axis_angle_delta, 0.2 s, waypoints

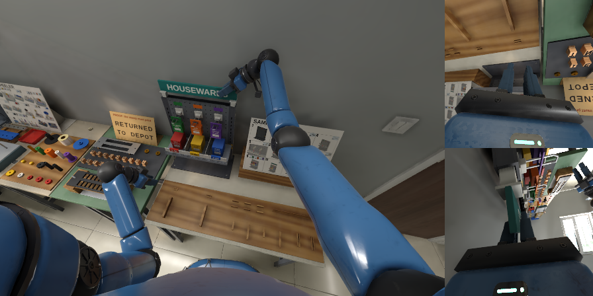R 751 60 500, 10 74 -67, -99 14 0, 12. L 452 360 216, 35 -23 -91, 53 85 -1, 24. Base. Camera 106 6 925, 62 5 -78, 8 -100 0

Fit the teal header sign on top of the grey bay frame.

right position: 0.0 -0.1 -0.6; gripper: 0.0
left position: 0.0 0.0 0.0
base: 0.0 0.0 0.0
